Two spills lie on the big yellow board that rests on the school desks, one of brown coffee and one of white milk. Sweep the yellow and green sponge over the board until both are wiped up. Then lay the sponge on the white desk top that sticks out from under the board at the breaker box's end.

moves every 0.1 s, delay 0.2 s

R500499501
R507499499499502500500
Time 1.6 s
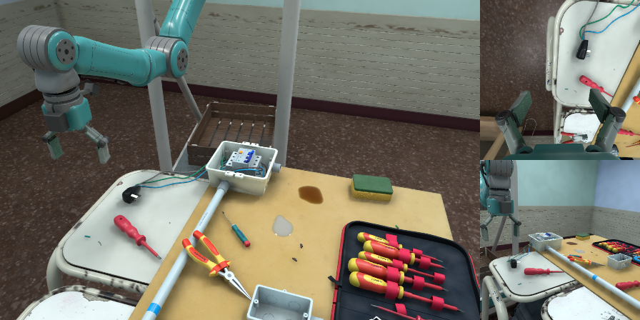C534 R417605405500600500599500484096

R517499497497505501500
R531500494496508501500
R543502492497512500500
R551502491499514500500
R553503492499515499500
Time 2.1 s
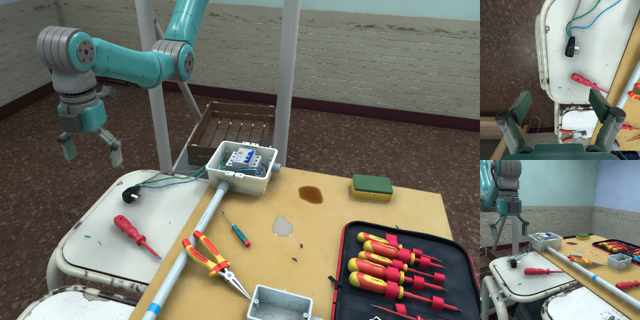C534 R426605403499600496597500474096

R554503493499515499500
R554502493500515499500
R554502494500515498500
R554503496501515498500
R554504498501515499500
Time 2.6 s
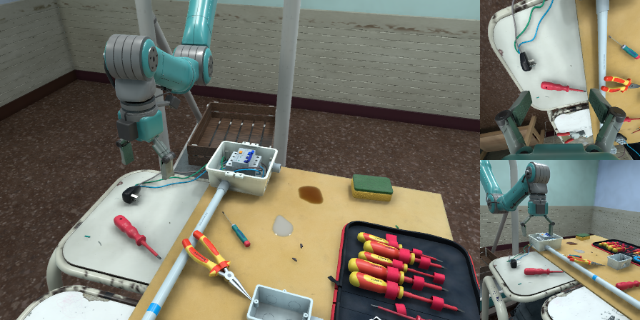C534 R456607398499600496585499448096

R554503499501515499500
R554503501501515499500
R554503502502515499500
R554504503502515499500
R554504504501515499500
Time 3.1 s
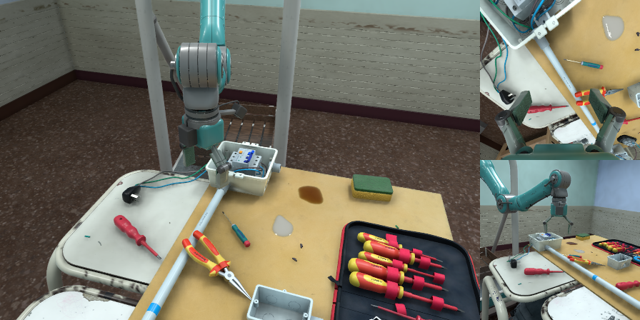C534 R486610397499600498567499425096

R554504505500514499500
R553504506500514499500
R553504508500515500500
R553504509500515500500
R553504510500515499500
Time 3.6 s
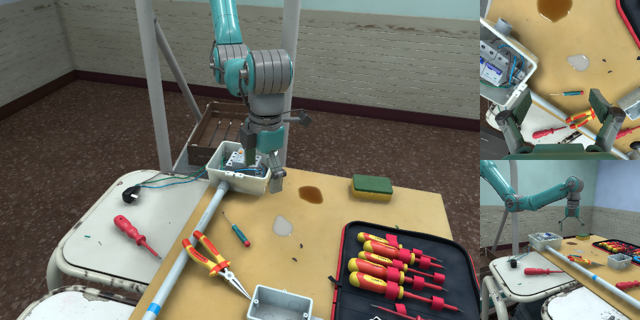C534 R516613399500600500543500410096

R552504512499515499500
R552505513499515499500
R552505514500515500500
R552505515500515500500
R551505517500515499500
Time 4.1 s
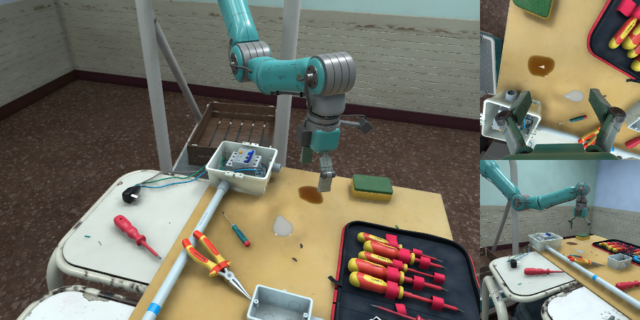C534 R545616405500600500515500401096

R550505518500515499500
R550505518500515499500
R544504517500512499500
R534503515499508500500
R523501511499504500500
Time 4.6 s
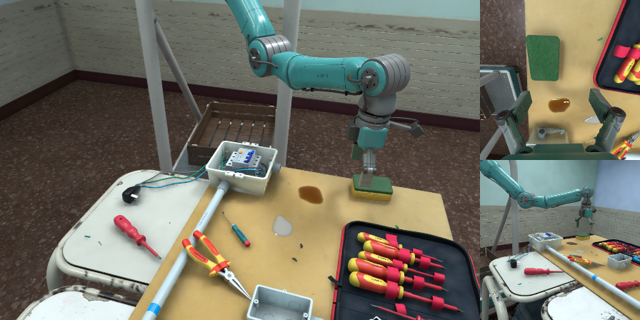C534 R573620414500600501487501401096

R513500507
R506499503500500499500
R503499502
hold
hold
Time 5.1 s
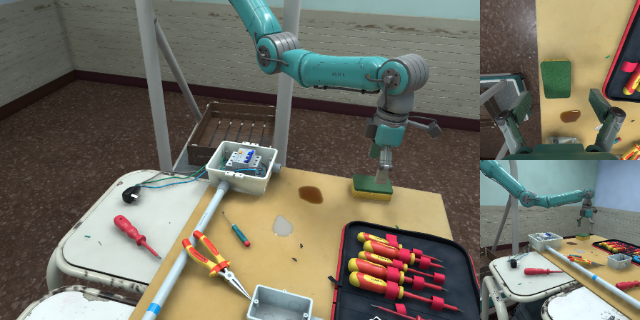C534 R583621418500600500482500402096

R499498501
hold
hold
hold
hold
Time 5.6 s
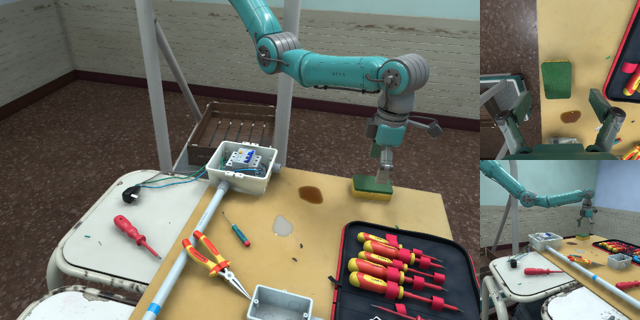C534 R583621418500600500482500402096

R499497502
hold
R499498501
hold
R499498501
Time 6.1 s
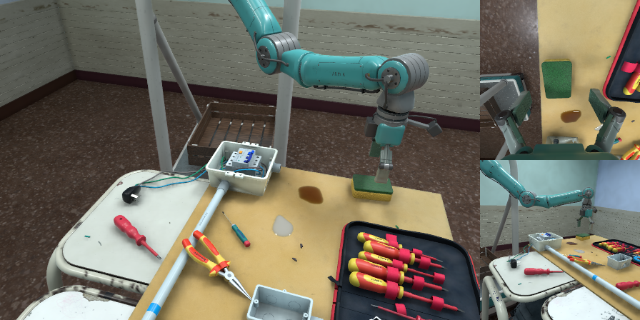C534 R583621419500600500482500402096

R499500501500500500488
R500508503
R500518505
R500524506
R500524504
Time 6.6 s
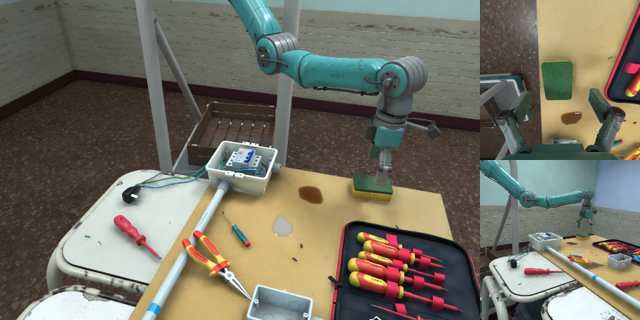C534 R583624419500600500482500402091

R500517503
R499509501500500500462
R499503501
hold
hold
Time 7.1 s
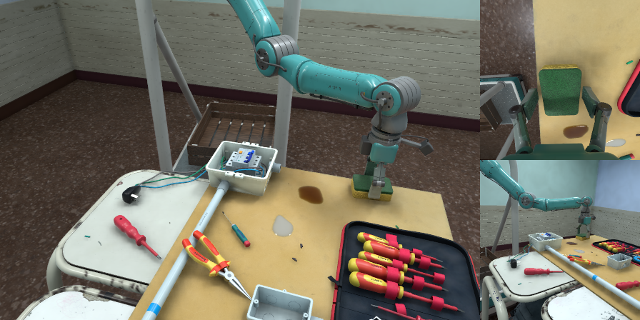C534 R583634420499600501482500402069

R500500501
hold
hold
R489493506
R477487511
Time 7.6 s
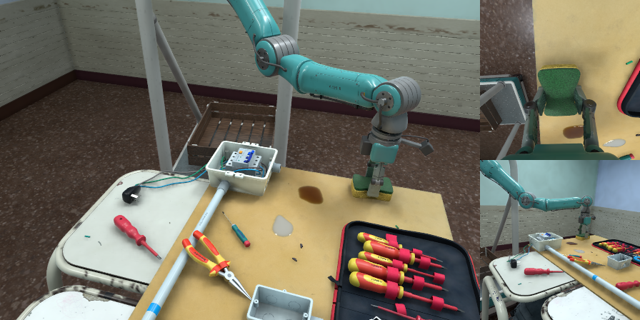C534 R583634420500600500482500402047

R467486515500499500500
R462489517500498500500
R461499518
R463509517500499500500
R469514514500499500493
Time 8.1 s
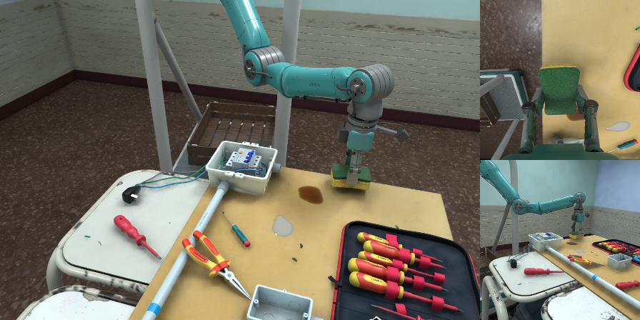C534 R568629427500600500484500401052

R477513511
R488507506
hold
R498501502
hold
